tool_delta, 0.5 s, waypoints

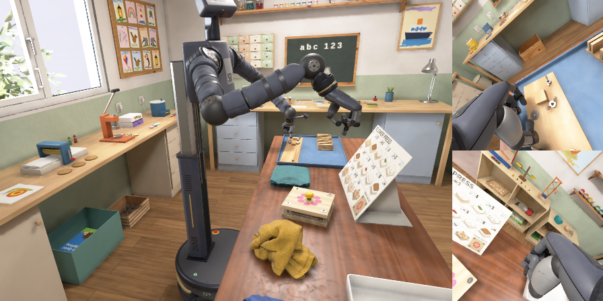R 348 254 833, 0 100 -1, 97 0 -26, 0, tips 21 44 80, 17 48 125, 6 43 74, -10 40 66, -22 39 60. L 415 594 1865, 0 100 0, -12 0 -99, 18, tips 17 -24 106, 17 -70 107, 7 -44 74, -10 -40 66, -21 -39 59. Base. Camera 629, -2 34 94, 100 5 0

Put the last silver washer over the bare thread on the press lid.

R500500500500500500500t500500500i500500500m500500500r500499501l500500500 L499499529501500501500i500500500m500500500r500500499l500500500 B500500500
